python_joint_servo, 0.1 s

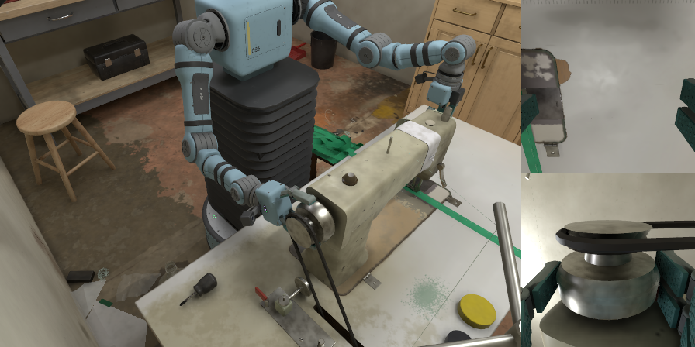R joints 19 20 81 11 10 -80, 611 -341 964, 93 -2 36, 36 0 -93, 84. L joints 68 2 46 1 -114 -2, 552 233 871, 0 0 -100, 0 100 0, 120. Torso joints 242. Camera 893 -699 1509, -56 46 -68, 66 75 -3
right.servo_j([0.338, 0.356, 1.417, 0.184, 0.178, -1.393])
right.gripper.move(0.084)
left.servo_j([1.195, 0.042, 0.800, 0.017, -1.994, -0.033])
left.gripper.move(0.120)
torso.move(0.242)

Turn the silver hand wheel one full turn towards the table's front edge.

right.servo_j([0.356, 0.344, 1.362, 0.155, 0.253, -1.375])
right.gripper.move(0.100)
left.servo_j([1.194, 0.041, 0.803, 0.016, -1.996, -0.033])
